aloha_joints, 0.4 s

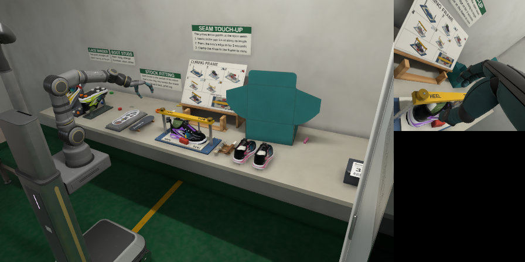R joints 2 -8 -3 113 -59 39 76, 493 -138 302, 27 -26 -93, 66 -65 37, 57, tips 13 4 104, 18 74 105, 3 74 105. Torso joints 502. Base. Camera -683 -1275 922, 72 49 -48, 53 -84 -7
[0.036, -0.141, -0.057, 1.980, -1.038, 0.682, 1.318, 0.71, 0.013, 0.004, 0.104, 0.018, 0.074, 0.105, 0.003, 0.074, 0.105, 0.502, 0.000, 0.000, 0.000]

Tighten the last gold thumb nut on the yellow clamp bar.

done
